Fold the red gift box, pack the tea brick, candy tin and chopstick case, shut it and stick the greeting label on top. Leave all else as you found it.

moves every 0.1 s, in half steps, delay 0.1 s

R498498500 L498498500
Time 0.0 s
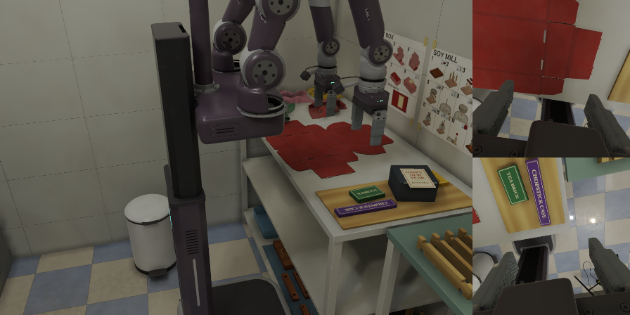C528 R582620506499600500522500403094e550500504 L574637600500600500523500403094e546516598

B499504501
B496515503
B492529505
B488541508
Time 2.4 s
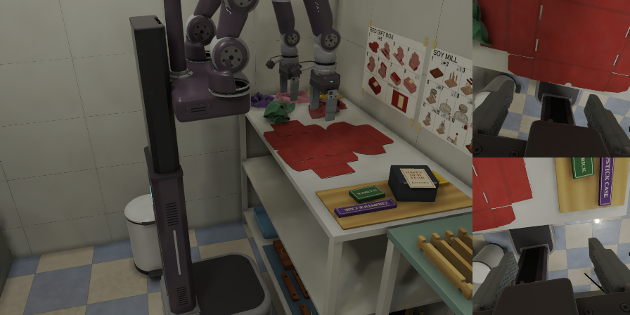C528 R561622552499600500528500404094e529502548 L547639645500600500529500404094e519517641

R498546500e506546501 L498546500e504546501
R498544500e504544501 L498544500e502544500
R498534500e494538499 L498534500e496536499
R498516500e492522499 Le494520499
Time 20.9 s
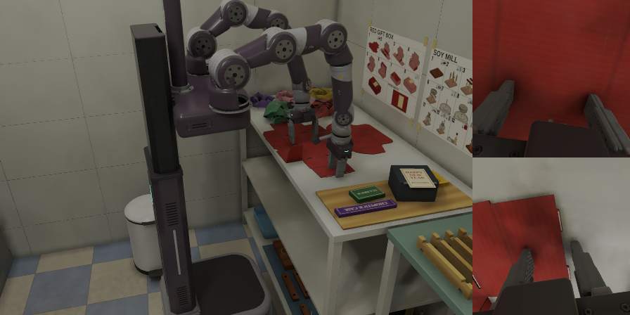C528 R582688576497600509527510404049e565564565 L564687641506598481404501471094e532568647

R500508500
hold
R500508502
R499504508500498500500
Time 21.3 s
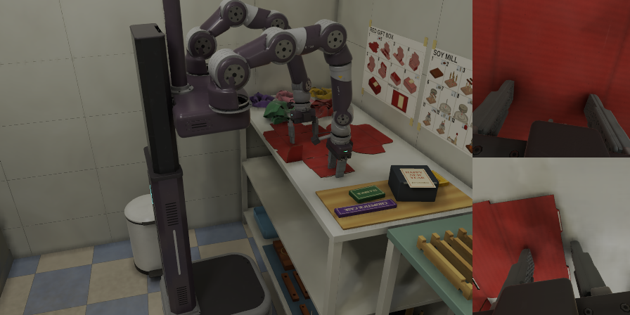C528 R582688576498600509527509404050e565564565 L564687641506598481404501471094e532568647

R498502514
R497502520
R499502520
R500500514504500501500
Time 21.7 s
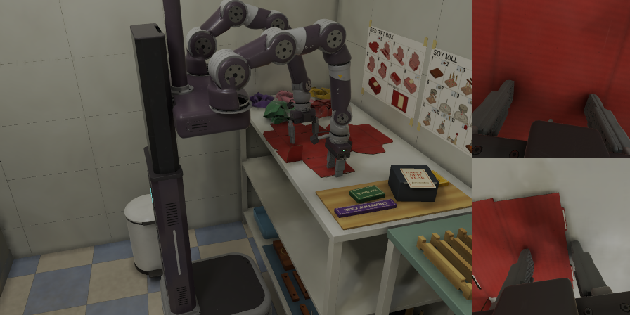C528 R581688578498600507528508404051e565564567 L564687641506598481404501471094e532568647

R503498510508500503500
R501490508514500504500
R501478510518500504500
R500468512521500507500
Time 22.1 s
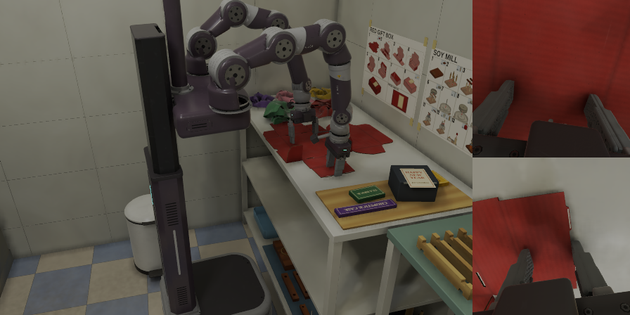C528 R581688578497599511528512405052e565564566 L564687641506598482404500471094e532568647

R498462516525500508500
R497460520523500505500
R497460524522500505500
R494462531516500504500
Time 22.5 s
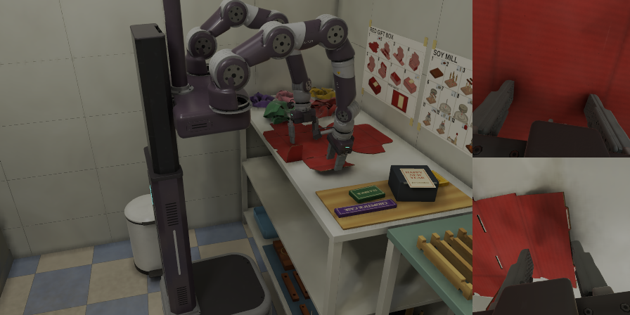C528 R581680580493596525527526407052e564559560 L564687641506598482404501471094e532568647

R491464537510500503500
R487470547
R488478543
R499484508
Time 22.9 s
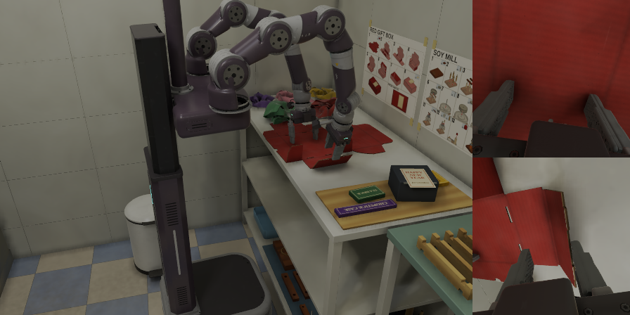C528 R579672586491595531526532409051e562553562 L564687641506598481404501471094e532568647

R511494465
R519522440506500501500
R519548438506500501500
R510538461
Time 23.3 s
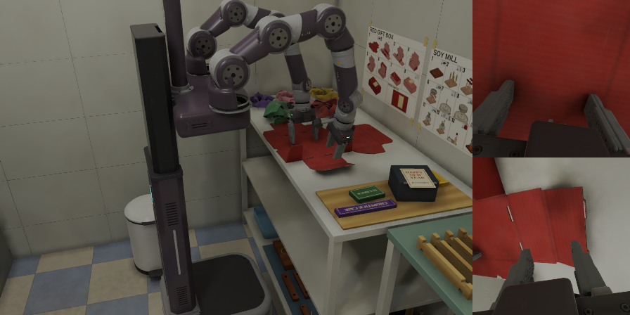C528 R580672581491594533526534410050e563553557 L564687641506598481404501471094e532568647

R502514486
hold
hold
R499528508502498500500
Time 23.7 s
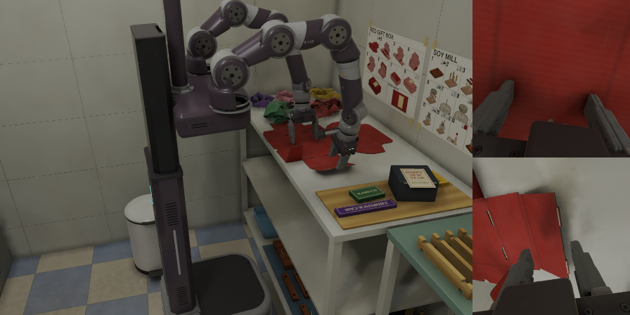C528 R582678576490593535526536410050e565558553 L564687641506598481404501471094e532568647

R498554516504498501500
R495542520
R493514521
R493488521500500500500
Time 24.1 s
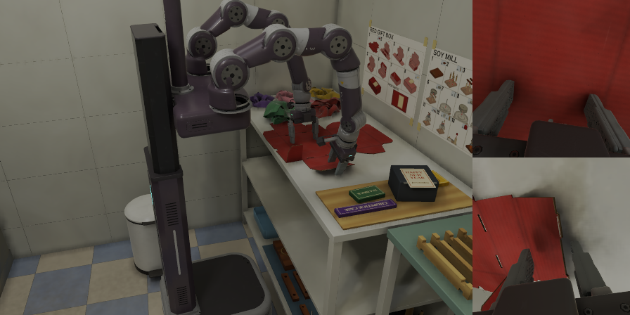C528 R581685579489593536527538411050e566566555 L564687641506598481404501471094e532568647

R495470522500500500492
R495464523498500500500
R492468529496500499480
R490480527490500499500
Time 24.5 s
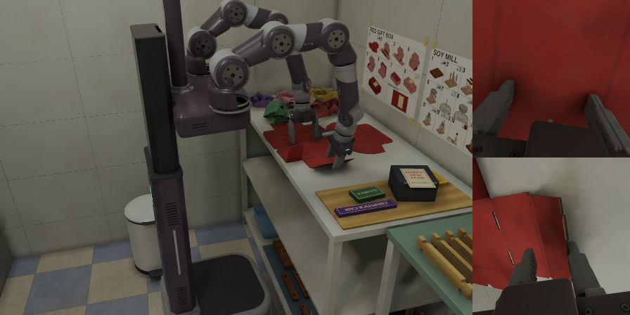C528 R580680584490593535527537411042e565561558 L564687641506598481404501471094e532568647

R493490521486500496477
R497498508486500496500
R500502498490500497500
R500504498
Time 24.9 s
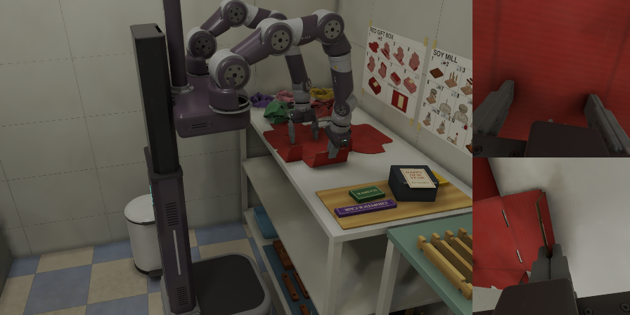C528 R579677587492596526527527408005e562556565 L564687641506598481404501471094e532568647

R500500502
R500486502
R497474504
R497466510500500500500
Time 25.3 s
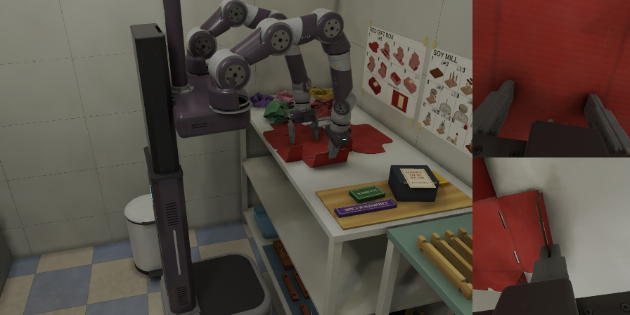C528 R579676586493597524527525407002e562555565 L564687641506598481404501471094e532568647

R496464514496500499500
R493462521492500497500
R492460527490500497500
R489460537485498494500
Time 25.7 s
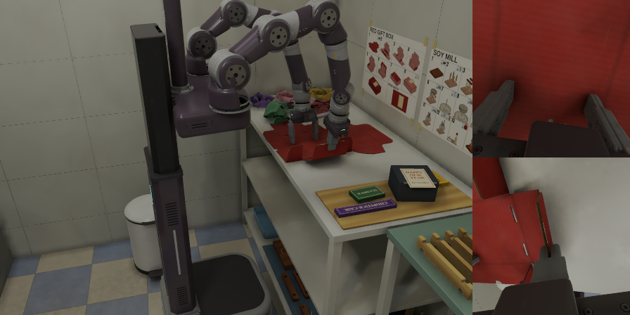C528 R578669589494598520527521406002e558548568 L564687641506598481404500471094e532568647

R487464547477498493500
R484466554469498492500
R484472554467498489500
R491484535477500491500
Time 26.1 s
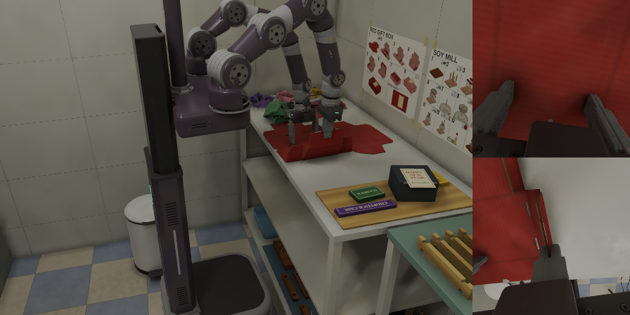C528 R575661598498600503528504404002e550542580 L564687641506598481404500471094e532568647

R499494508492500497534 L496510497
R507496481508498501500 L496494497
R512492461516498502540 L496472501500496502473
R514490445520500505536 L493444519501472504500
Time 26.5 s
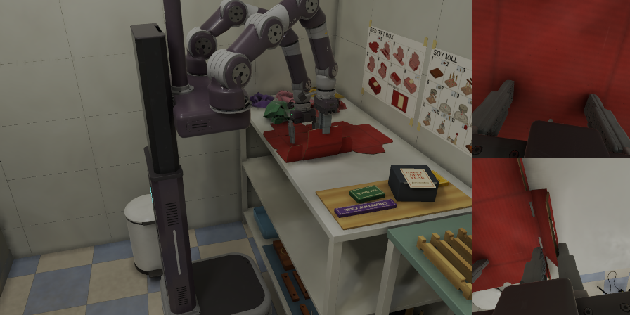C528 R575660601501600495529495404034e547541584 L564687641506598480404500471094e531568647

R516486446522500505517 L487428537503446506460
R530494488512500504500 L477428547505432509473
R545506537498500500484 L468440554505430511476
R554514562492500497500 L455462558505428511500
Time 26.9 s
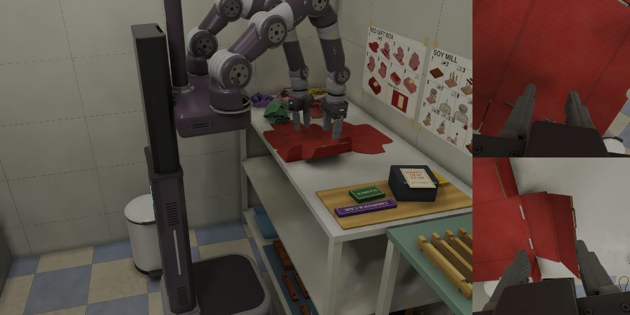C528 R580658593498600508528508404061e552539574 L562673648508598485419498441040e528554650

R555514566492500497491 L441482558505428511490
R554512564494500497500 L430496555507430511500
R550516560494500497497 L424502554507432511490
R540536548494500497500 L420506553505430511500
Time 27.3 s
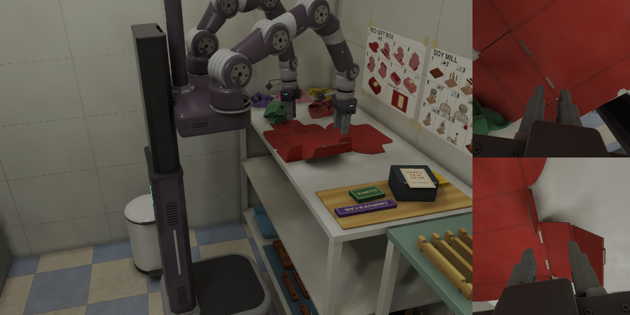C528 R592661607498600503529503404043e554550581 L550668661507599492460496408020e523546656

R528558532 L420508553505430511490
R514576516 L420510553507432511500
R503578505501500496460 L425508548507436509500
R498550500 L450506527505460507500
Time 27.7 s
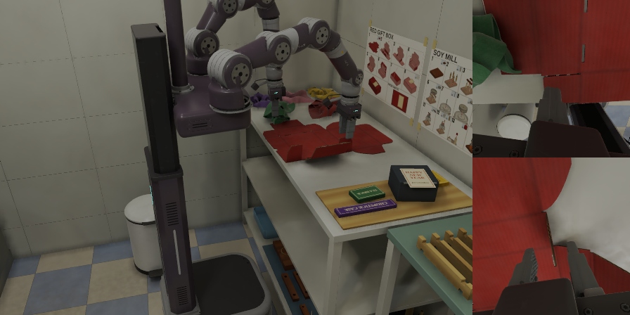C528 R599672615499600500529500404040e557568586 L534670673503600498511497401000e519545666

L477504507502484502500
R499508496
hold
L497498495
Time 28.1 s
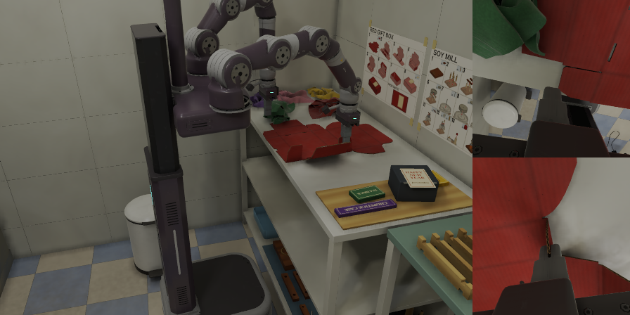C528 R599678615500600500528500404002e557572587 L528671677501600499529499404000e519545671

hold
hold
R497508495500500498500 L498500498
hold
hold
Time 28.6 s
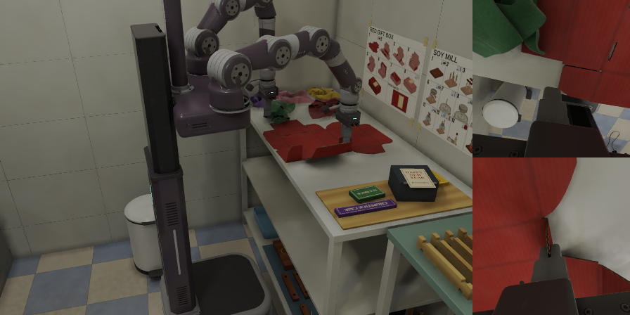C528 R599678615499600500528500404002e557572587 L528671677501600500529499404000e519545671

hold
hold
hold
L501498496
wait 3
B498496500
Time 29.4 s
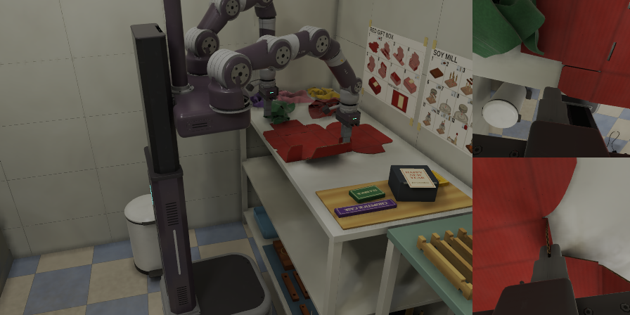C528 R599678615499600500528500404002e557572587 L528671676501600500529499404000e519545671

B494484500
B490470500
B486459500
B485456500
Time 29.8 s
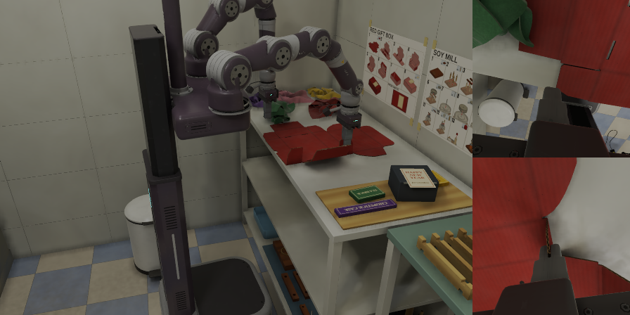C528 R598678607500600501528501404002e557572580 L527671668501600499529499404000e519544663

B487461500
B491474500
hold
hold
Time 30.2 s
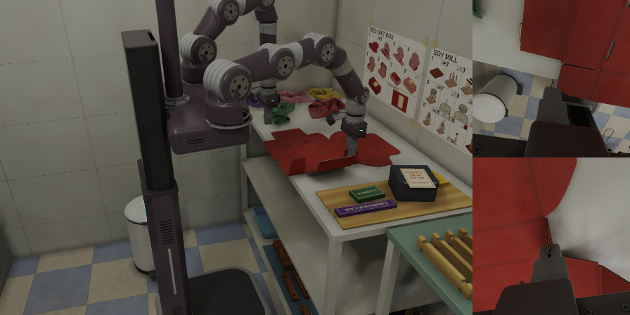C528 R598678589499600502528502404002e556572563 L527670650501600500529500404000e518545647

hold
hold
hold
hold
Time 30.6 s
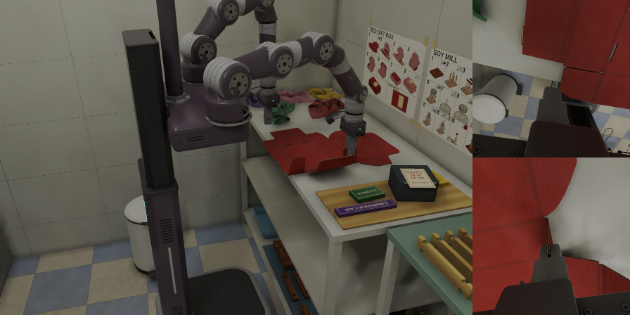C528 R598678591500600499529500404002e556572563 L527671653501600499529499404000e518545647

hold
hold
R498498500500500500538 L500528500
R498492500 L502552498
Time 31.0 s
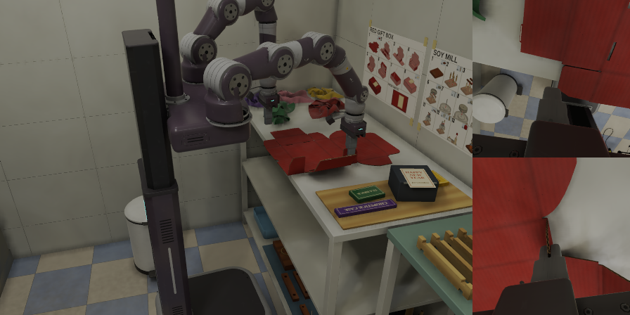C528 R598678591499600500528500404004e556572563 L527671653501600500529499404000e518545647

R498458498 L501538496
R492426497500494498506 L499512496502502500500
R471434504503468496500 L496498497
R452464513507438495507 L496498497500500500500
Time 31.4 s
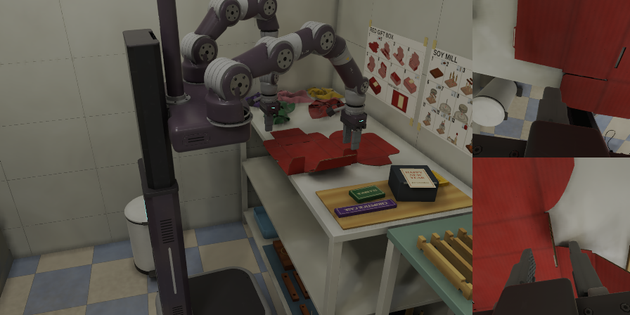C528 R597668591500600502533501406046e555564562 L528678652500600500528500404000e519552647

R441486520509422495500
R434496523509416495506
R432500525511416495500
R434504523511416495517
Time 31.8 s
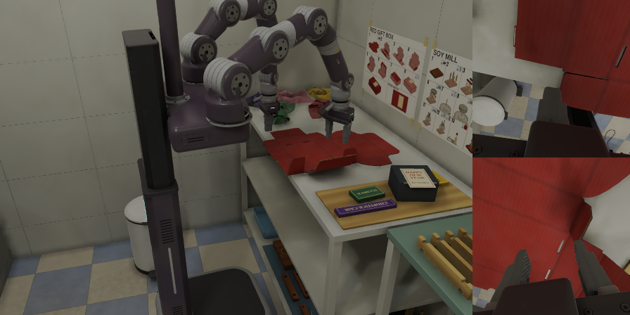C528 R584665596502600509579504439059e550554564 L527678653500600500529500404000e520552647

R438518524511416495500
R444530524511416495518
R448540525513414494500
R454542524513420494500
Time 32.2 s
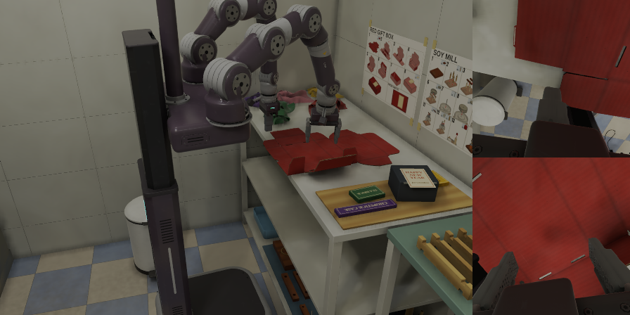C528 R571670602498599517600503499094e546553568 L527678653500600500529500404000e520552647

R472526514506452497500
R489506505502484500500
R498498500502498500500
hold
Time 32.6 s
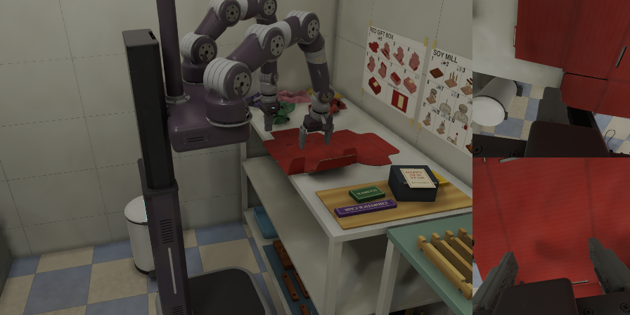C528 R566675605494598520596500528094e545557570 L527678653500600500529500404000e520552647

hold
L498498498
hold
R497500495
hold
R499498496
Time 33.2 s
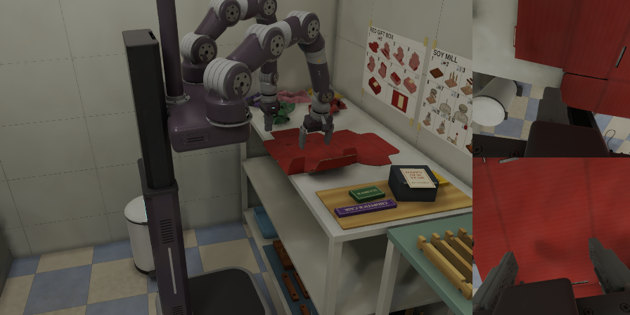C528 R566675604494598520596500528094e545557570 L527678653500600500529500404000e520552647

hold
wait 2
R497528494 L498518500
R495554491 L498536502
R497554492 L498538500
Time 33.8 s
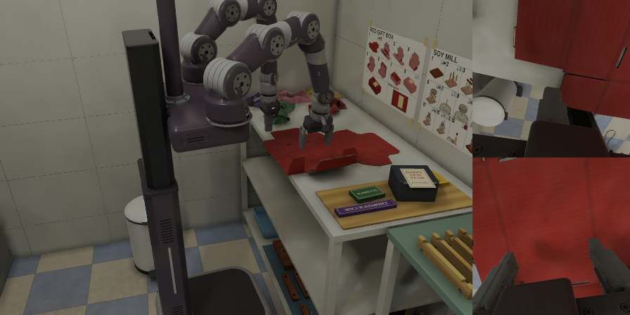C528 R566677604494598520596500528094e546559570 L527680653500600500529500404000e520554648

R499538496 L498532500
R496528497 L498526498
R498520498 L496520497
R498510498 L496510497
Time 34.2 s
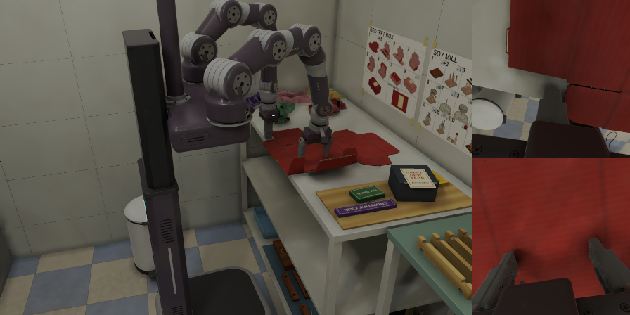C528 R566687603494598520596500528094e547568571 L527688653500600500529500404000e520561648

L498506498
R500506498
hold
hold
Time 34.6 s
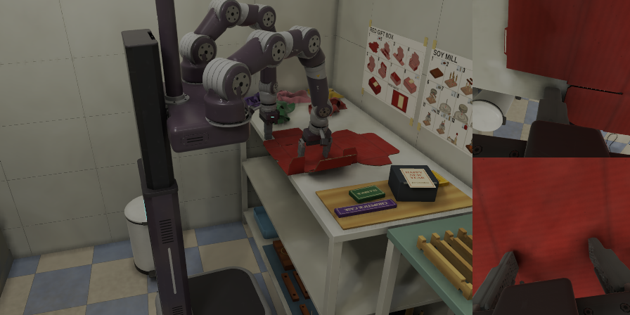C528 R565688603494598520596500528094e547569571 L527688653500600500529500404000e519562648

R500508498 L499502496
R500512498 L499498492
L502498484
L505498480
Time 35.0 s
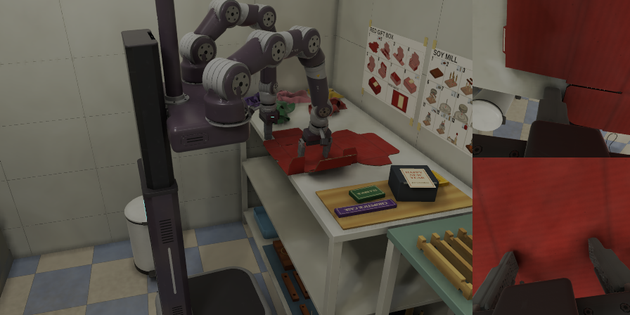C528 R565688603494598520596500528094e547569571 L527688652500600500529500404000e520562647

L506498487496500499500
L503496492490500497500
L503494494488500496500
L503490494486500496500
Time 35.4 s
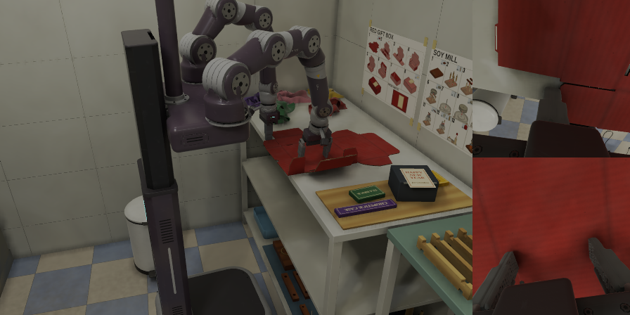C528 R566688603494598519596500528094e547569571 L528688650502600496529496404000e516563645

Re502510502 L503488494486500496500e462504499
L503488494484500496500
L503488494484500496500
L503486494483500494500
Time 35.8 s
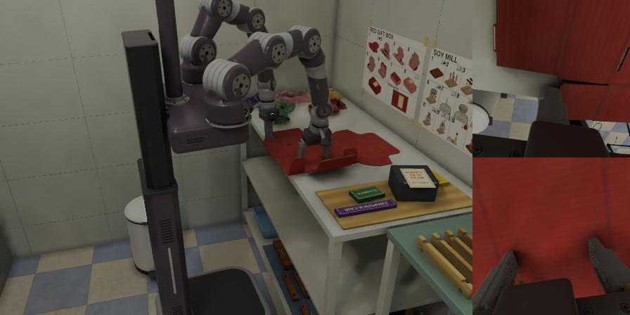C528 R566688603494598520596500528094e548569571 L528686650504599485528485405000e509564645

L503486492479500493500
L503482490477500491500
L504478484479500493500
L507472479481500493500
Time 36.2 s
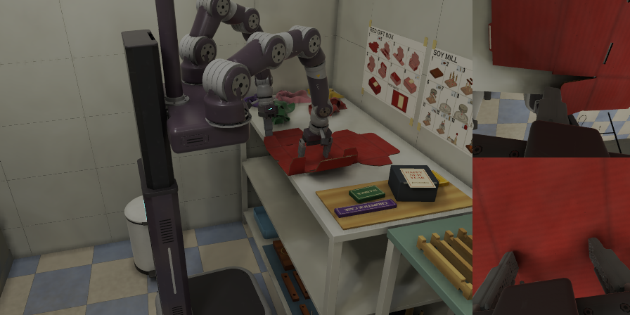C528 R566688603494598519596500528094e548569571 L528683649509595471527470409000e505564648

L508470469
L512474459500500500500
L515482448508500503500
L519490438510500503500
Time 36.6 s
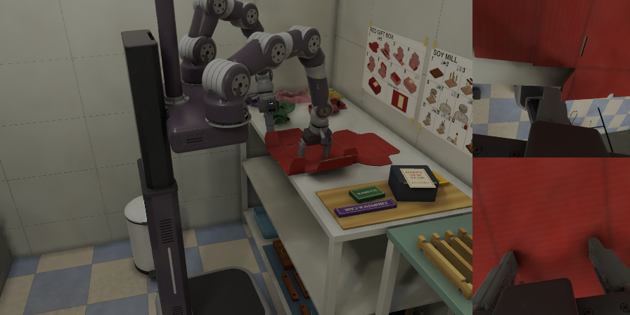C528 R566688603494598519596500528094e548569571 L530677643510594467527466410000e504559646

L519490440514500504500
L516498444516500504500
L515510448516500504500
L515520452516500504500
